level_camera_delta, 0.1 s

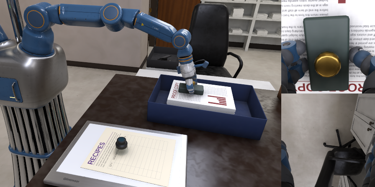R -669 272 662, 0 100 0, 98 0 -20, 115, tips 0 -72 116, 15 70 117, -15 70 117. L 240 430 891, 30 95 -6, -22 0 -98, 57, tips 0 40 116, 15 -40 118, -16 -39 117. Camera 559, 1 47 88, 100 -2 0

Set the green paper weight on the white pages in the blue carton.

R499500500 L499495500500500500503t500500500i500498500m500498500
